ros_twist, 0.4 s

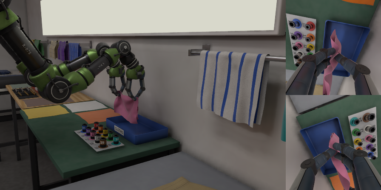R 655 -154 212, 0 -1 -100, -98 21 0, 0, tips 0 -3 145, 12 7 147, -12 6 147. L 653 22 199, 1 -8 -100, 100 9 0, 0, tips 0 9 145, 12 -3 147, -12 -3 147. Base. Camera 28 -1207 487, 52 83 -21, 85 -53 0

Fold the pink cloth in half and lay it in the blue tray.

right_twist: {linear: {x: -0.007, y: -0.008, z: -0.015}, angular: {x: 0.00, y: 0.00, z: 0.17}}
right_gripper: {position: 0.000}
right_thumb: {thumb_x: 0.000, thumb_y: 0.000, thumb_z: 0.000}
right_index: {index_x: 0.000, index_y: 0.000, index_z: 0.000}
right_middle: {middle_x: 0.000, middle_y: 0.000, middle_z: 0.000}
left_twist: {linear: {x: -0.005, y: 0.004, z: 0.005}, angular: {x: 0.14, y: 0.01, z: -0.16}}
left_gripper: {position: 0.000}
left_thumb: {thumb_x: 0.000, thumb_y: 0.000, thumb_z: 0.000}
left_index: {index_x: 0.000, index_y: 0.000, index_z: 0.000}
left_middle: {middle_x: 0.000, middle_y: 0.000, middle_z: 0.000}
cmd_vel: {linear: {x: 0.000, y: 0.000}, angular: {z: 0.000}}
